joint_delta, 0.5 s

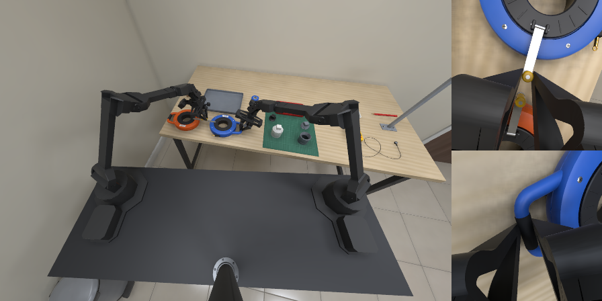R joints 42 40 77 15 47 43, 456 -68 25, 9 33 -94, 16 93 34, 14. L joints 31 40 71 17 64 104, 499 148 53, -4 -29 -96, -99 16 -1, 11. Camera -137 3 693, 54 2 -84, 4 -100 0

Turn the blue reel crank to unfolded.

R500500500500500500490 L500501507504487498498
